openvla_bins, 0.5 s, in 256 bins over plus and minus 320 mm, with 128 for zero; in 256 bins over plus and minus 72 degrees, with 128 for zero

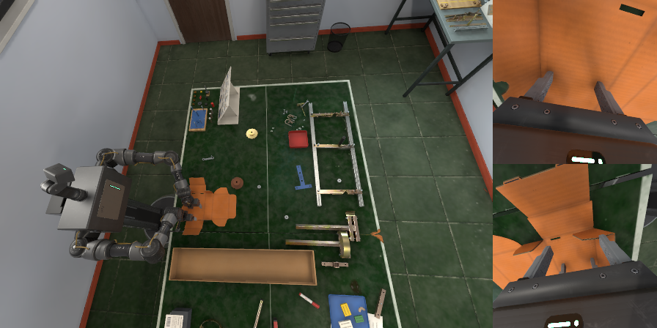R -422 405 1511, 10 37 93, -100 1 10, 88. L -399 336 1606, 10 52 85, 99 -2 -11, 79. Base. Camera 1584, -10 -37 -93

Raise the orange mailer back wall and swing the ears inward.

141 124 116 128 128 128 255 128 128 128 128 128 128 184 128 128 128
